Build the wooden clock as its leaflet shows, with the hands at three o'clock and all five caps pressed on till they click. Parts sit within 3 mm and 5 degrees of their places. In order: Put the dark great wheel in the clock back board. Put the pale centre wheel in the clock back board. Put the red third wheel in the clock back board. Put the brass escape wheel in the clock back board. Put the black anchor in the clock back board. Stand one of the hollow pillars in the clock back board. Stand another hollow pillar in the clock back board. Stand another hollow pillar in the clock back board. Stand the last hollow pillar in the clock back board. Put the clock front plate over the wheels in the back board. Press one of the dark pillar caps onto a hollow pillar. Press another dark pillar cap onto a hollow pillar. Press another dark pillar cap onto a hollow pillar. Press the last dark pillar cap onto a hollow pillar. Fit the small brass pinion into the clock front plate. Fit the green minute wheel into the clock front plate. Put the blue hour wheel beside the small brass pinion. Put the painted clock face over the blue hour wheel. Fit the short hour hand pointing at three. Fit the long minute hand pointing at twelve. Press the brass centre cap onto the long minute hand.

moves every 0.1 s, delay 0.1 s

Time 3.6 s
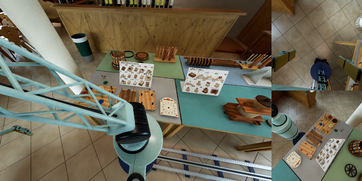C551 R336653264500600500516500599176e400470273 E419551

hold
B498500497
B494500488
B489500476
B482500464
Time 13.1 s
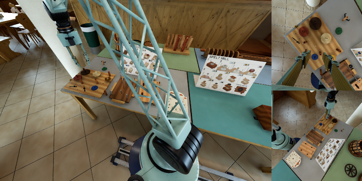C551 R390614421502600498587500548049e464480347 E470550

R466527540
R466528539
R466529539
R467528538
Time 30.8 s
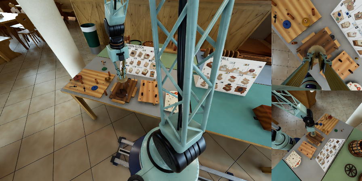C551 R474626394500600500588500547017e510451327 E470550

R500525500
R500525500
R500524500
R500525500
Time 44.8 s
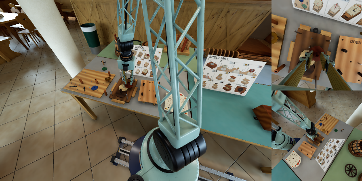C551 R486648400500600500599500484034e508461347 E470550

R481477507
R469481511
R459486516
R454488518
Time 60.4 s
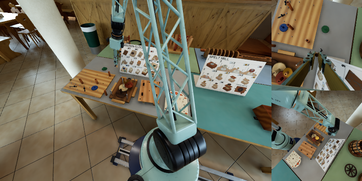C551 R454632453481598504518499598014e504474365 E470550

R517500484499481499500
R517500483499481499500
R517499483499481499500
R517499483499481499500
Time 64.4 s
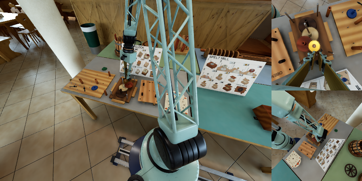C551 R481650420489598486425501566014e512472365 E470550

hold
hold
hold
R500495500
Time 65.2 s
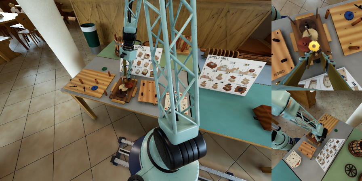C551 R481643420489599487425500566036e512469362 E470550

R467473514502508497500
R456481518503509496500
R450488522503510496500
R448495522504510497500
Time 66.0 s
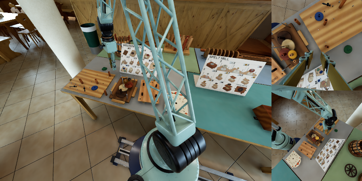C551 R446633436498600496445502584036e493473359 E470550

R467513514503507499500
R476513510503504500500
R484511507
R492507503
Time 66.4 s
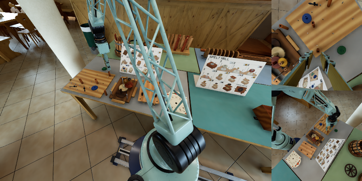C551 R433638441501600499453501588036e483481363 E470550

R497504502501500501500
hold
hold
hold
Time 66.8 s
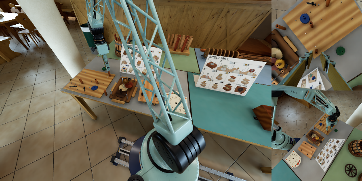C551 R432639442500600500453500588036e481482364 E470550

R500507499
R501515499
R501523499
R500525500
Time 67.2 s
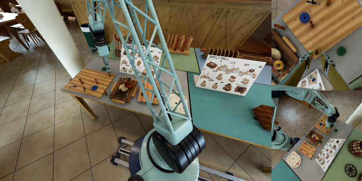C551 R432642442500600500453500588036e481483365 E470550

R500525500
R500522500
R500515499
R500511500
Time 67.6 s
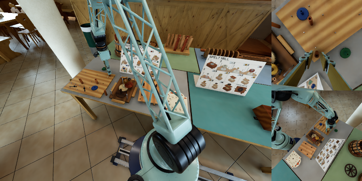C551 R432653442500600500453500588036e478488369 E470550

R500505500
hold
hold
R500500500
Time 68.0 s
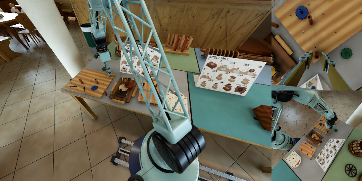C551 R432655442500600500453500588036e478489370 E470550

R500500500500500501474
R500500500
hold
hold
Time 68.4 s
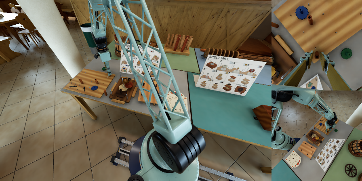C551 R432655442499600500453499588026e478489370 E470550

hold
hold
R500499500
R500493500
R501486500
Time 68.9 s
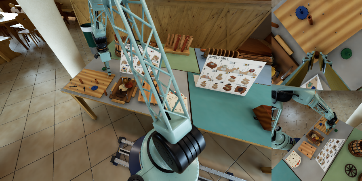C551 R432655442499600500453499588018e478489370 E470550

R506478497500502499500
R513473494500505499500
R523469489500507500500
R532469485499508500500
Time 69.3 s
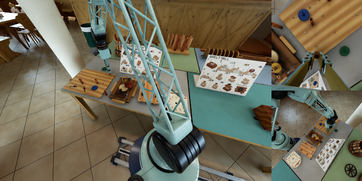C551 R434647441500600501455499590018e482483365 E470550

R538472483499509500500
R540476481498509499500
R540482482498509498500
R536487483498508498500
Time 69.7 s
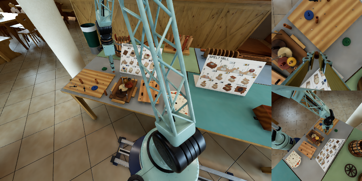C551 R449635434498600502467498594018e493471356 E470550

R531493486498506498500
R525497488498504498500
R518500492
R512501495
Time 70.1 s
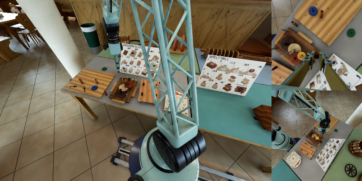C551 R462631428499600501476499597018e501465350 E470550

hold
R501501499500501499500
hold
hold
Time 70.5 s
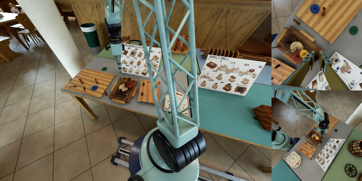C551 R465631426500600500477500597017e502464350 E470550

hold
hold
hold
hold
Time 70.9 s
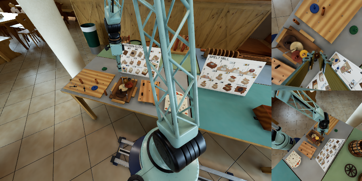C551 R465631426500600500477500597017e502464350 E470550

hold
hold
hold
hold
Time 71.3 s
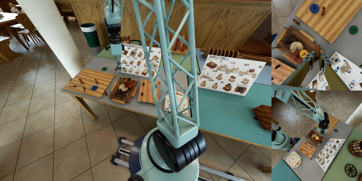C551 R465631426500600500477500597016e502464350 E470550

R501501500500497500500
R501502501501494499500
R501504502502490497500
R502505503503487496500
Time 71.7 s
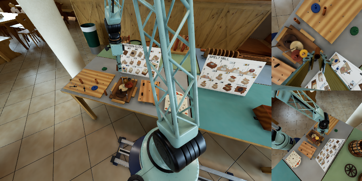C551 R466632426500600501473499596016e502464350 E470550

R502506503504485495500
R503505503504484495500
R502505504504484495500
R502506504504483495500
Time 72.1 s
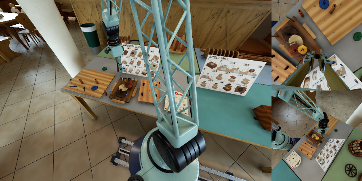C551 R466634428506600506453498588016e500465350 E470550

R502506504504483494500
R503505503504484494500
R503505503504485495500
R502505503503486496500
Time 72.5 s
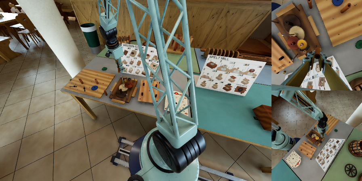C551 R468636429511599512433498574016e497466349 E470550

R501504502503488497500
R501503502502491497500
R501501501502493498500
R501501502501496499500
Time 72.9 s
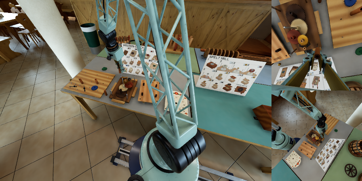C551 R468638430513597519421499561016e495466349 E470550

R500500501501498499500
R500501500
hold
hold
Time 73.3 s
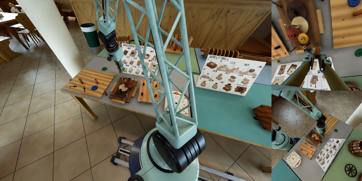C551 R468639431514597520418500558016e495466349 E470550

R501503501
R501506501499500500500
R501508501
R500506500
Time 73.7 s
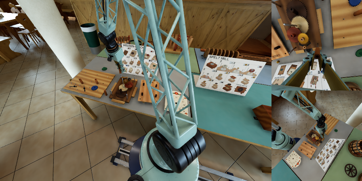C551 R468640431514597520418500558016e494467349 E470550

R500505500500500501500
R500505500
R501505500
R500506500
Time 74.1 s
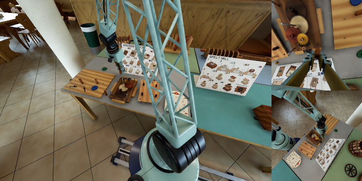C551 R469642431513597519418500558016e494468351 E470550

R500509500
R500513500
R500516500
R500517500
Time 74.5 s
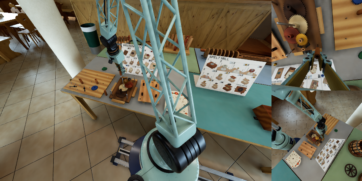C551 R469646431513597519418500558016e493469353 E470550

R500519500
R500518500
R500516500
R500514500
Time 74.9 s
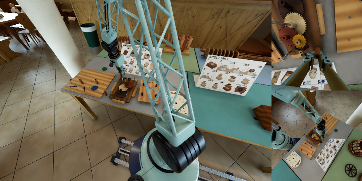C551 R469654431513597519418500558016e490473358 E470550

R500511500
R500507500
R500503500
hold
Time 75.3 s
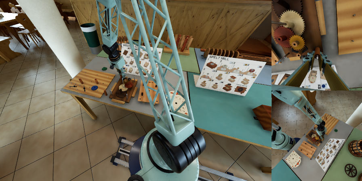C551 R469658431513597519418500558016e489476361 E470550

hold
R500500500500500500520
hold
hold
hold
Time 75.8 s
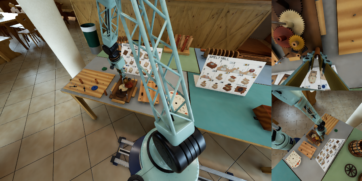C551 R469659431513597519418500558020e489476361 E470550

hold
hold
R500499499
R500491499
R500482500
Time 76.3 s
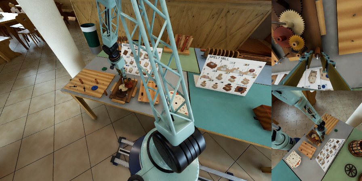C551 R469659431513597519418500558036e489476361 E470550

R500475500
R500474500
R500473500
R499472501
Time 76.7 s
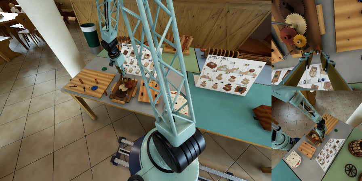C551 R469650431513597520418499558036e492471355 E470550

R496473500
R490474499
R476480496498501500500
R462485494497502501500
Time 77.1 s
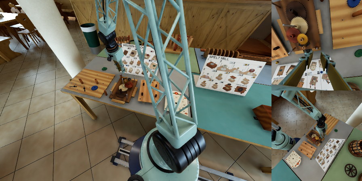C551 R467639431513597520418499558036e495466348 E470550

R450490492497503502500
R445493491497504502500
R442496490496504503500
R442498490496503503500
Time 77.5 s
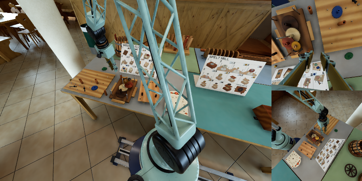C551 R448633428512598516421500561036e487467346 E470550

R442499491496503504500
R442500491497503504500
R443502491497503504500
R442502490497503505500
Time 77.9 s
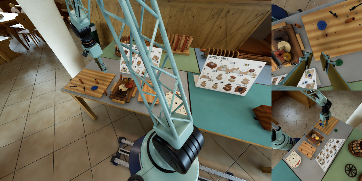C551 R424632424510599510424501565036e475473346 E470550

R442504491496503505500
R442504491496503505500
R442506490497503505500
R444506490497503505500
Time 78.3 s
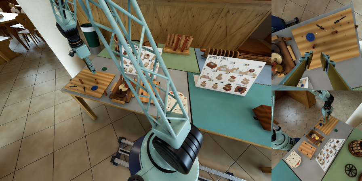C551 R400633420506600505427501569036e463480347 E470550

R445508491497503505500
R450510493498503504500
R457510493498502504500
R466510495499501504500
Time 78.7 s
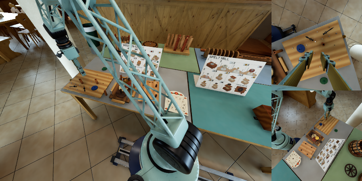C551 R378635416503600501430501572036e451490348 E470550

R477509497
R485507498
R494504499
hold
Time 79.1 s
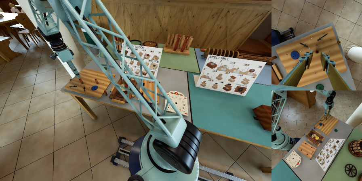C551 R367638414501600500431501572036e445496349 E470550

R500500500
hold
R500502500
R500508500
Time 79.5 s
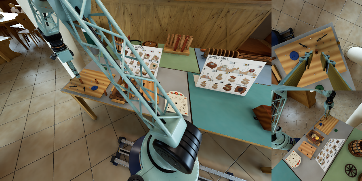C551 R366639414500600500431500572036e446495349 E470550

R500515500
R501522500
R501525500
R500525500
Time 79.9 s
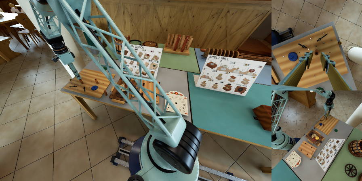C551 R367644414500600500431500572036e444498350 E470550

R500522500
R500516500
R500510500
R500505500
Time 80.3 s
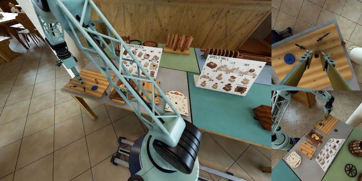C551 R367654414500600500431500572036e442502352 E470550

R500502500
hold
hold
R500500500500501500474
hold
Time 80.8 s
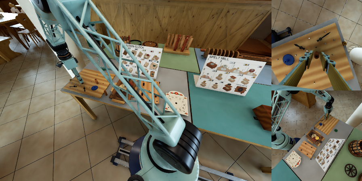C551 R367655414500600500431500572036e441502352 E470550

hold
hold
hold
hold
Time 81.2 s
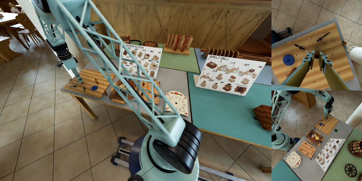C551 R367655414500600500432500573018e441502352 E470550

R500496500
R501488500
R506478497
R516471492500501500500
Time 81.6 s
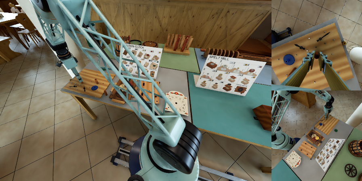C551 R367653414500600500432500573018e442501352 E470550

R528469486499503500500
R538471482499504500500
R544476479499505499500
R547480477499505498500
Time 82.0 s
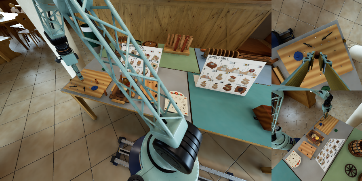C551 R377641409498600501434498575018e452488346 E470550

R547483477498504497500
R548485476498504497500
R549487476498505498500
R550489476498505498500
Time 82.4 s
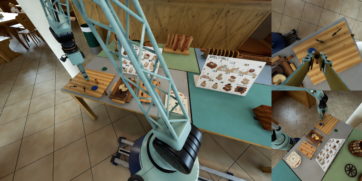C551 R397634399498600501439498579018e466473337 E470550

R550491476498504498500
R550493476498504498500
R551494476499505497500
R550496476499505497500
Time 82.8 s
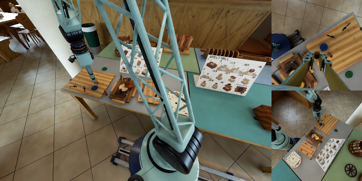C551 R418630389497600501445498583018e480462330 E470550

R548498476499504497500
R546500478498504498500
R540503481498503498500
R533505484499502498500
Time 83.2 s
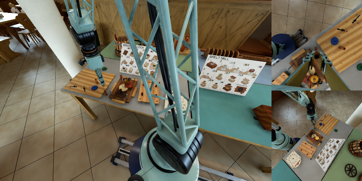C551 R438629379498600501450498587018e492454322 E470550

R524506489499502498500
R516506492
R508505496
hold
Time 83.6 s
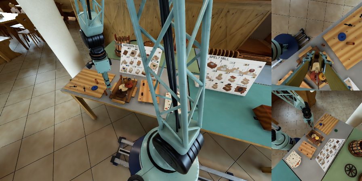C551 R449631374498600500453499588018e497452320 E470550

R501500500
hold
hold
R500504501
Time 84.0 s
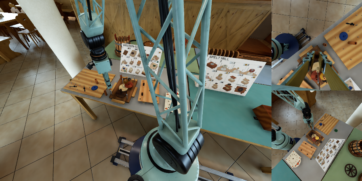C551 R449631374500600500453500588018e497452320 E470550

R501507501
R500508501
R500505500
R500505500501500500500
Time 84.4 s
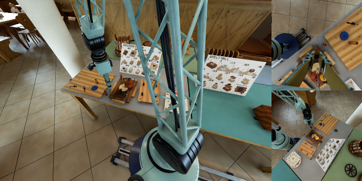C551 R449634374500600500453500588018e495453322 E470550

R501506500
R500511500
R500516500
R500520500
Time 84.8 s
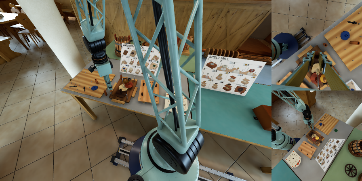C551 R450637374500600500453500588018e494454324 E470550

R500522500
R500523500
R500523500
R500518500
